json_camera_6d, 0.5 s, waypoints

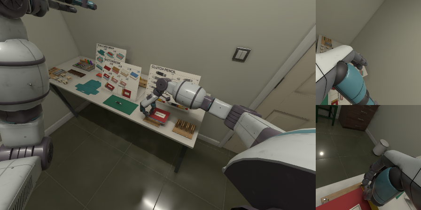R -67 57 877, 0 69 72, -98 16 -15, 7, tips 21 43 153, 34 70 154, 9 71 154. L -277 -356 424, 59 -33 74, 79 41 -45, 119, tips 21 14 152, 30 -130 154, 6 -130 154. Base. Head -22 46. Camera 749, 0 -69 -72
{"right": {"position": [-0.067, 0.057, 0.877], "rotation": [0.219, 0.703, -0.677, -0.976, 0.161, -0.149], "gripper": 0.007, "thumb": [0.021, 0.043, 0.153], "index": [0.034, 0.070, 0.154], "middle": [0.009, 0.071, 0.154]}, "left": {"position": [-0.277, -0.356, 0.424], "rotation": [0.152, -0.852, -0.501, 0.794, 0.407, -0.451], "gripper": 0.119, "thumb": [0.021, 0.014, 0.152], "index": [0.030, -0.130, 0.154], "middle": [0.006, -0.130, 0.154]}, "base": [0.000, 0.000, 0.000], "head": [-0.386, 0.803]}

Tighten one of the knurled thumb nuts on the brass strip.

{"right": {"position": [-0.067, 0.057, 0.877], "rotation": [0.242, 0.700, -0.672, -0.970, 0.177, -0.165], "gripper": 0.010, "thumb": [0.021, 0.042, 0.153], "index": [0.035, 0.071, 0.154], "middle": [0.009, 0.072, 0.154]}, "left": {"position": [-0.277, -0.356, 0.424], "rotation": [0.152, -0.852, -0.501, 0.794, 0.407, -0.451], "gripper": 0.119, "thumb": [0.021, 0.013, 0.152], "index": [0.030, -0.130, 0.154], "middle": [0.006, -0.130, 0.154]}, "base": [0.000, 0.000, 0.000], "head": [-0.388, 0.803]}
